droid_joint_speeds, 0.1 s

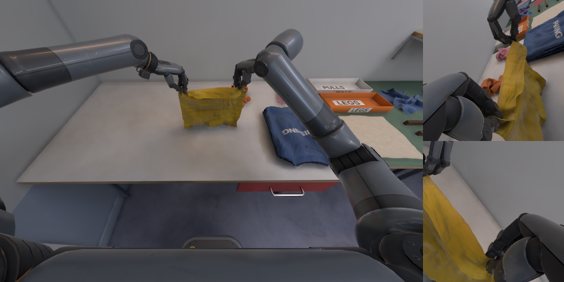R joints 48 40 -27 104 49 -78 20, 665 -116 1033, 13 7 -99, 88 46 14, 0, tips 17 47 120, 24 58 125, 6 58 124, -13 52 121. L joints 86 70 -79 96 115 -40 -19, 659 127 1021, 9 -15 -98, -56 81 -18, 0, tips 16 -49 119, 24 -56 124, 6 -58 125, -13 -51 121. Torso joints 610. Base. Head 0 52. Camera 127 0 1358, 62 0 -78, 0 -100 0

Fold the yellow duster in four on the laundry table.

[-0.40, 0.14, 0.05, 0.64, -0.17, -0.13, 0.30, 1.00, 0.000, 0.000, 0.000, 0.000, 0.000, 0.000, 0.000, 0.000, 0.000, 0.000, 0.000, 0.000, -0.02, 0.39, -0.15, 0.63, -0.01, 0.26, 0.03, 1.00, 0.000, 0.000, 0.000, 0.000, 0.000, 0.000, 0.000, 0.000, 0.000, 0.000, 0.000, 0.000, -0.003, 0.000, 0.000, 0.00, 0.00, 0.00]
